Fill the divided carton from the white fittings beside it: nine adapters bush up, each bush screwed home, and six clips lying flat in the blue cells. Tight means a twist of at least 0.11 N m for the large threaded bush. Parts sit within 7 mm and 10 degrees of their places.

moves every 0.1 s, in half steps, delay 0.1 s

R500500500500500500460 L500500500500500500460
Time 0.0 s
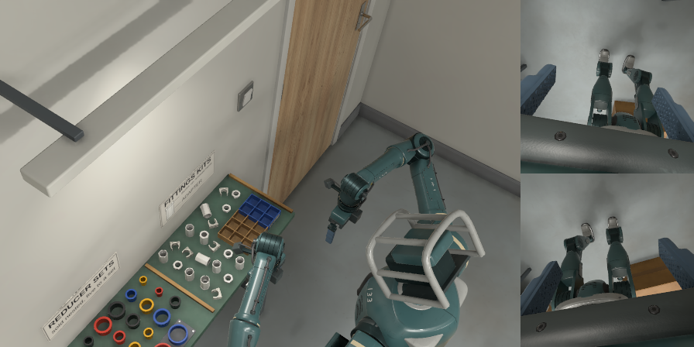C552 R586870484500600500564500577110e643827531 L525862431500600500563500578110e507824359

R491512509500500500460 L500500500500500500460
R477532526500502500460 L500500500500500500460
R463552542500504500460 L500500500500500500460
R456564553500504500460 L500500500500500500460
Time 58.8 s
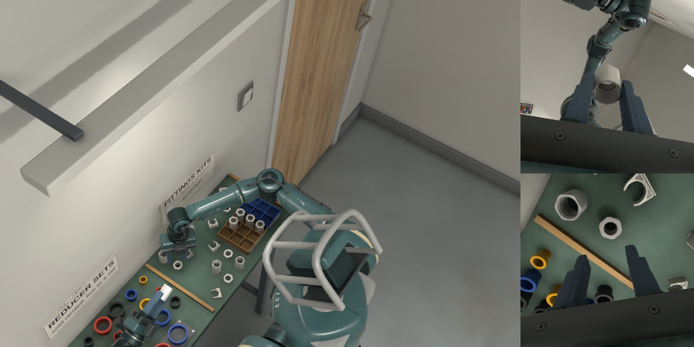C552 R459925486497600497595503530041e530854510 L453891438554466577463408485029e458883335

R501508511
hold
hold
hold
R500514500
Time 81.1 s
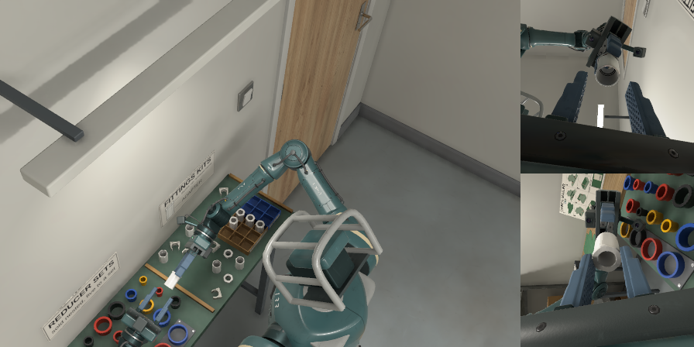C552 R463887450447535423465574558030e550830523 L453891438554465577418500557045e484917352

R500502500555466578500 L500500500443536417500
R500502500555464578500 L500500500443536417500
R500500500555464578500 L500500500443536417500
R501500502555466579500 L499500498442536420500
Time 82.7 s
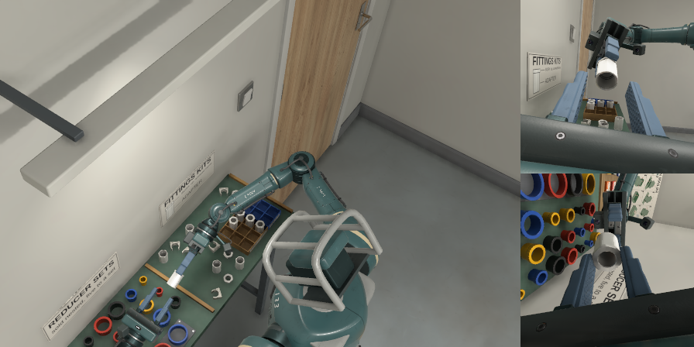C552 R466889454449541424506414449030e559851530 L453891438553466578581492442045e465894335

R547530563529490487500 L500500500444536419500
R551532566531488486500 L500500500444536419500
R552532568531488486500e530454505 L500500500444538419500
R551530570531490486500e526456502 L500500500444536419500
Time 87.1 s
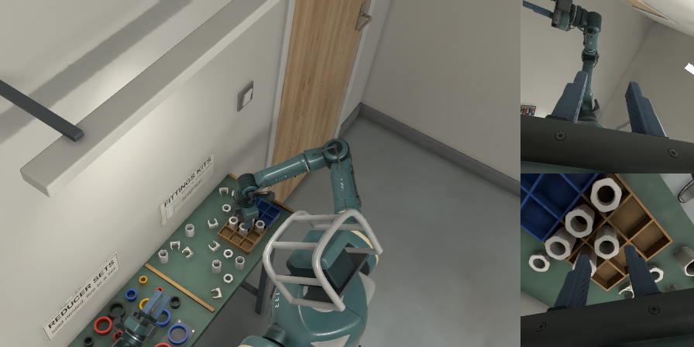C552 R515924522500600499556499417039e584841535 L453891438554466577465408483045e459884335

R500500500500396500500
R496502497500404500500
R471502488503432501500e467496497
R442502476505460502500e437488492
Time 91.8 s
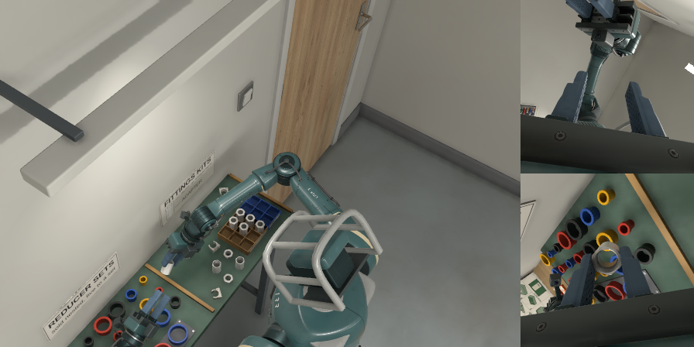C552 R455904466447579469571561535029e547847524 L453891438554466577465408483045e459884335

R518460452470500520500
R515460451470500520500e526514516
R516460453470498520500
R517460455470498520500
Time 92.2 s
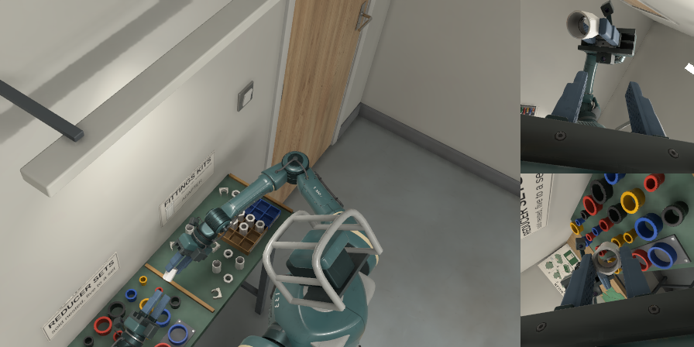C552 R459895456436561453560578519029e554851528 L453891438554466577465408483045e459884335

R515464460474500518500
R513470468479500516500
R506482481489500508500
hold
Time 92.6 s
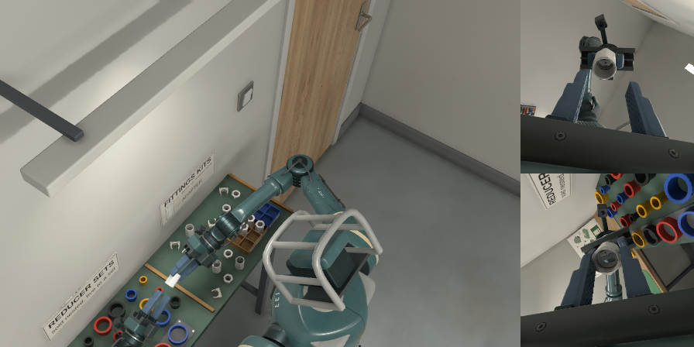C552 R462887448430543443550587504029e557857529 L453891438554466577465408483045e459884335

hold
hold
R490510485500502500500
R480518470
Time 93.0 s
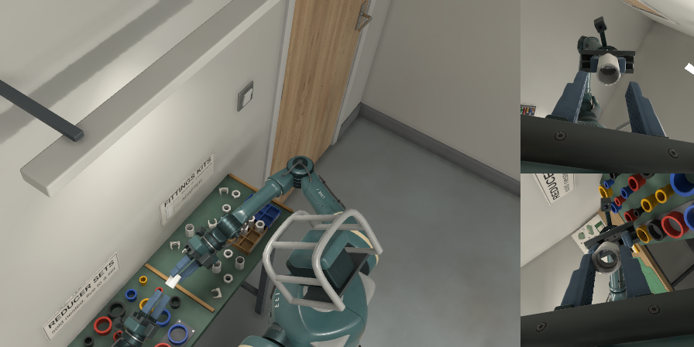C552 R462887447430543443550587504029e555859528 L453891438554466577465408483045e459884335

R475520461
R476518463 L500500500500500500480
R485510481 L500500500
hold
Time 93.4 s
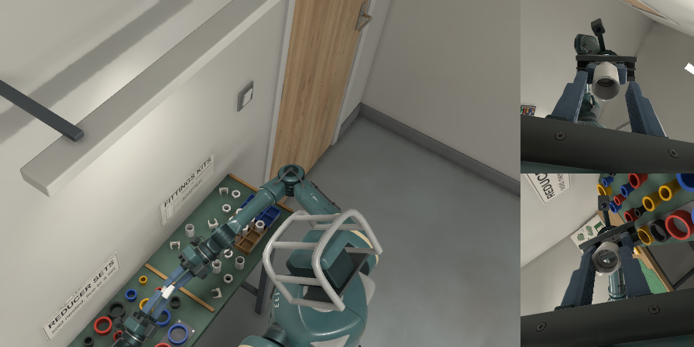C552 R457891439429543444550587503029e549864524 L453891438554466577465408483040e459884335

hold
hold
R501502502502500499500
L500498500500500500495
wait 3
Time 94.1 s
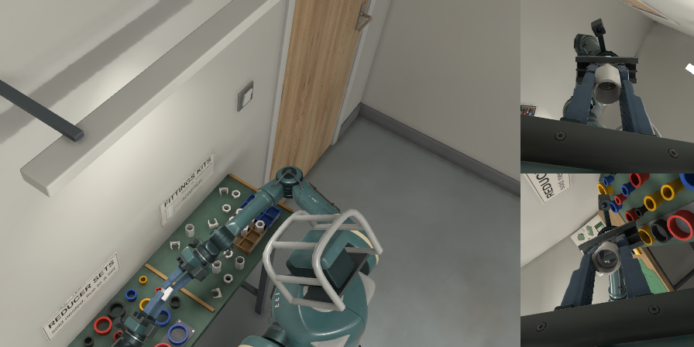C552 R457891440429542444550587503029e549864524 L453891439554466577465408483029e459884335

R500502500502500499512
L499500498
hold
hold
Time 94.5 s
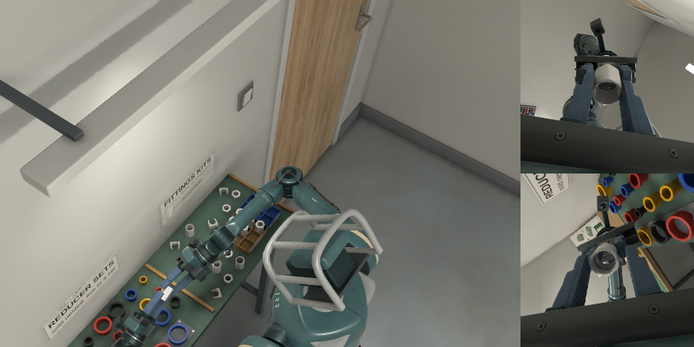C552 R457891440429543444550587504041e549864524 L453891438554466577465408483029e459884335

R511494512
R529486537502502499500e536468526
R543496552507502492500e545454530
R548520547514504479500
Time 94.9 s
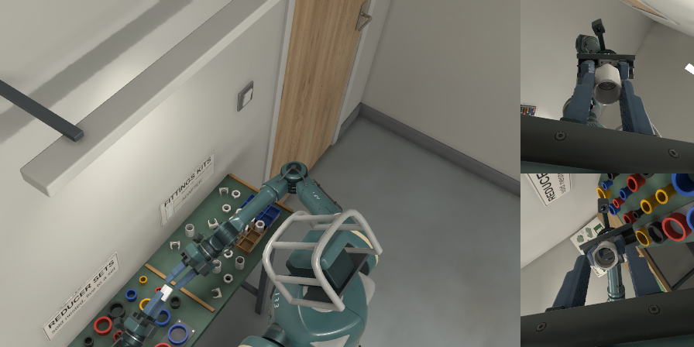C552 R462890446430546446552585505041e555859528 L453891438554466577465408484029e459884335

R547540538518506470500
R547546534521506466500
R547548534521504466500
R546548535519506467500
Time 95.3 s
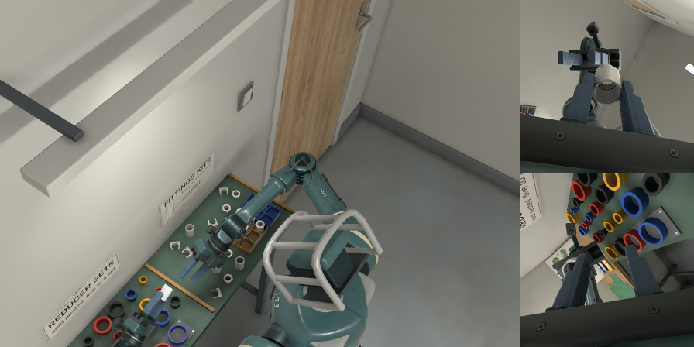C552 R472899454441569457571569514041e559852530 L453891438554466577465408483029e459884335

R547548534522506468500
R546544532522506468500
R548546531521506466500e492476497
R549544533521506466500
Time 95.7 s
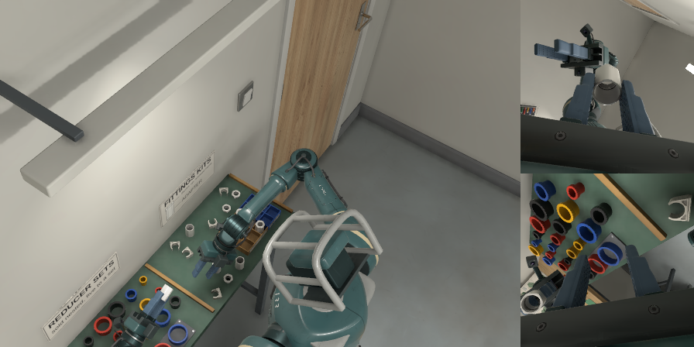C552 R483910462459587472586547520041e558848530 L453891438554466577465408483029e459884335

R547544534522506468500
R547544534522506468500
R549542533519506467500
R550540535519506467500
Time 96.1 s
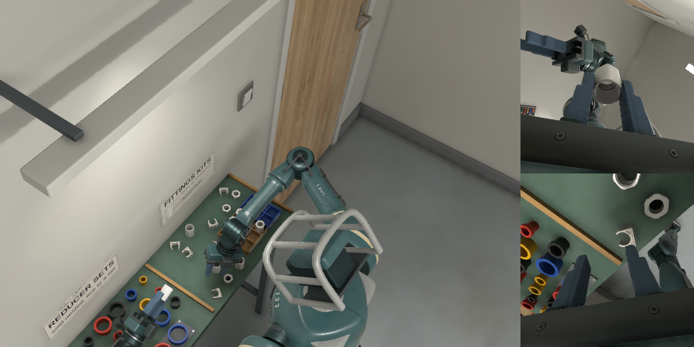C552 R494919469481597487595522521041e555846528 L453891438554466577465408484029e459884335

R546538532520504469500
R539534527518504475500
R527522517511504483500
R514510509505502493500
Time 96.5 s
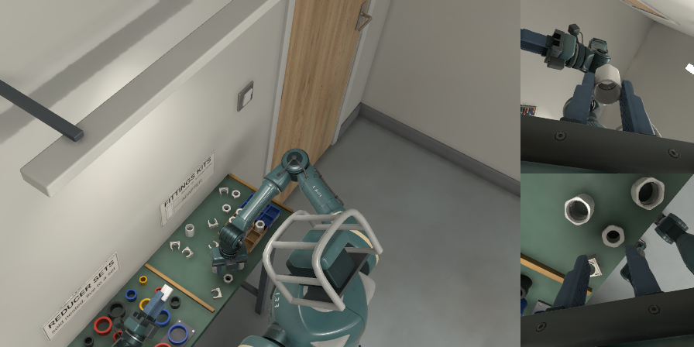C552 R502926475499600500598501519041e552846527 L453891438554466577465408484029e459884335

hold
hold
hold
R499524498
R499550498499502498500
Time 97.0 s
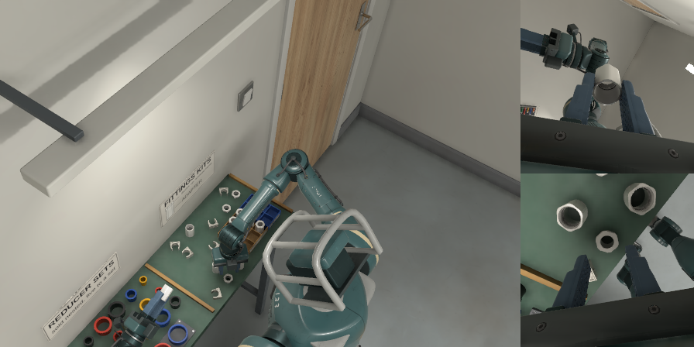C552 R503927475500600501598500519041e551848527 L453891438554466577465408483029e459884335

R500560500e487528493
R498554501
R500534500
R500514500498500501484
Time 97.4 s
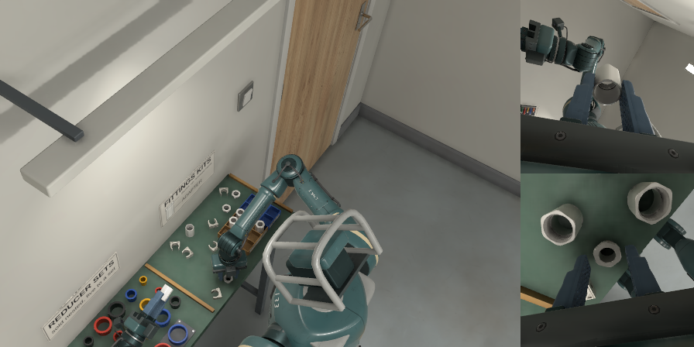C552 R503939475501600500598499518041e549853525 L453891438554466577465408483029e459884335

R500504500
R500502500
hold
hold
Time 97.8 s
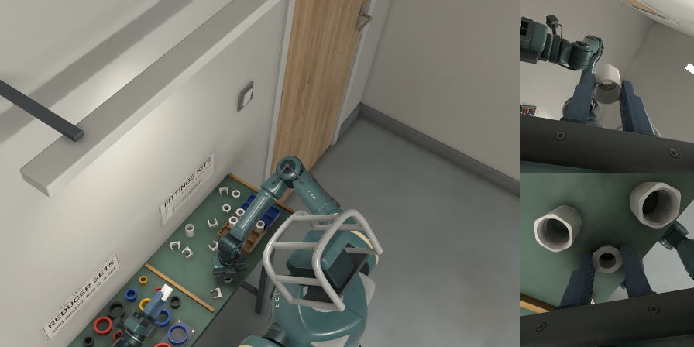C552 R503940475500600499598500518030e549854525 L453891438554466577465408483029e459884335

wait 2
R500468500
R499434498
R489414492494500506500
R478412484483500511500
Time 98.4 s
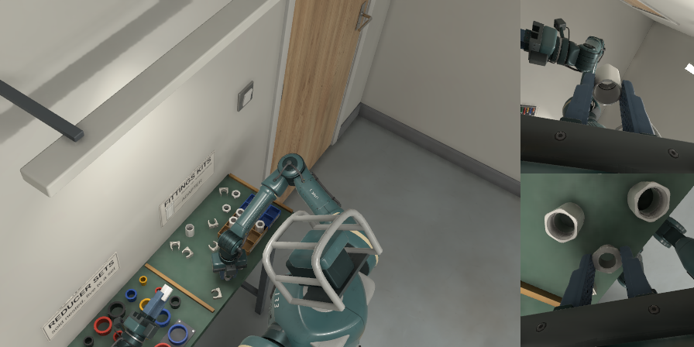C552 R502931475500600499598500518030e552848527 L453891438554466577465408483029e459884335

R467428477475500518500
R460452471470500520500
R455464470468500521500e521508509
R453464471469500523500
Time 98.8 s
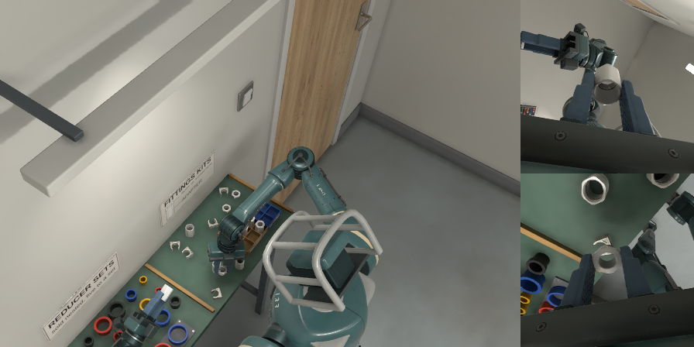C552 R495917470487597480597517516030e557847529 L453891438554466577465408484029e459884335

R455462470469500523500
R456462469467502522500
R456462469467502522500
R457462471469500523500
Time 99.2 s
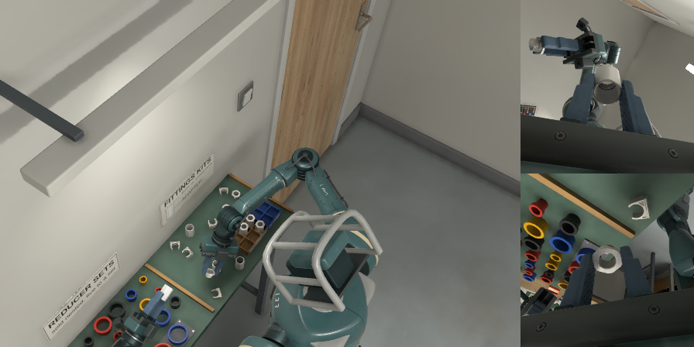C552 R485908463471586458593536509030e561851531 L453891438554466577465408484029e459884335

R456462471469500523500
R456460471468500521500
R457460471468500521500
R457458471469500523500
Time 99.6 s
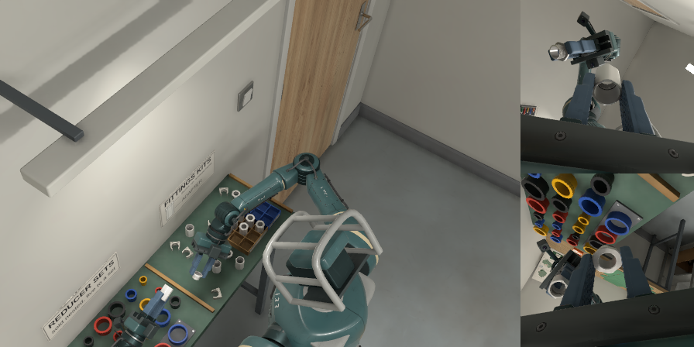C552 R475900456458568439585552499030e561858531 L453891438554466577465408484029e459884335

R458458472467500524500
R461460473468500521500
R465464476472500519500
R471468479477500517500
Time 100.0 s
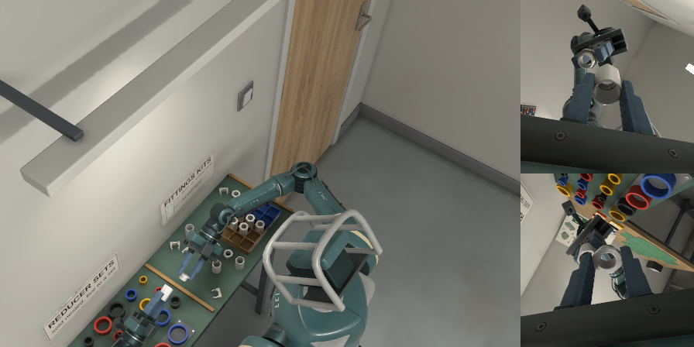C552 R466890450449544426576563485030e559869528 L453891438554466577465408484029e459884335

R483482489487500509500
hold
hold
hold
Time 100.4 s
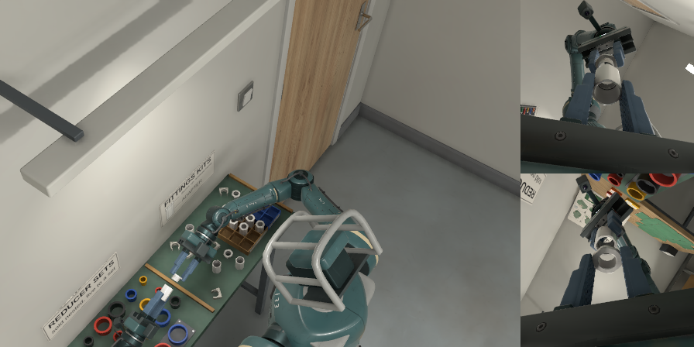C552 R463887448446534423572566480030e559872527 L453891438554466577465408484029e459884335

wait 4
R494504492
R486506482
R484508479498500501500
R485508481
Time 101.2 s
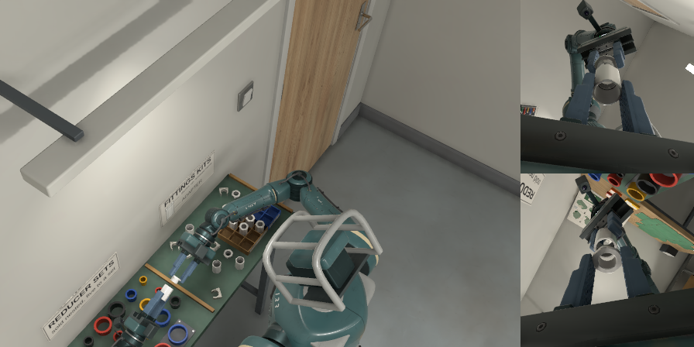C552 R461888446446534423572566480030e556873525 L453891438554466577465408484029e459884335

R490508485e486494494
R492504489e489492497
R495502491
R496502493499502498500 L504498503502500504500
